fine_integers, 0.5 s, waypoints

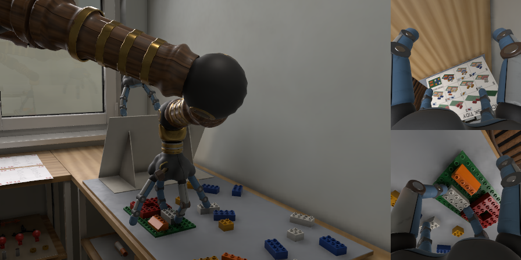R 514 -155 46, 0 1 -100, -1 100 1, 59, tips 0 -39 178, 116 0 177, 0 40 177, -123 0 175. L 726 555 252, 10 -23 -97, 92 38 0, 195, tips 0 110 179, 110 0 179, 0 -110 179, -110 0 179. Base. Camera 33 -1056 469, 52 84 -18, 85 -52 2
51425,-15510,4574,189,-31398,-144,5934,0,-3930,17828,11568,2,17716,-13,3963,17735,-12320,2,17457,72560,55532,25225,16225,24314,-2006,19540,0,10971,17885,10980,0,17880,-2,-10981,17880,-10983,0,17879,0,0,0

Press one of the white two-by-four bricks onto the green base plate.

51361,-15568,6452,206,-31410,-27,5850,0,-3630,17829,14568,2,15716,-2,3810,17853,-14466,2,15878,72504,55504,25304,16228,24314,-1989,19540,0,10972,17885,10982,0,17879,-2,-10982,17879,-10983,0,17879,14,6,-4
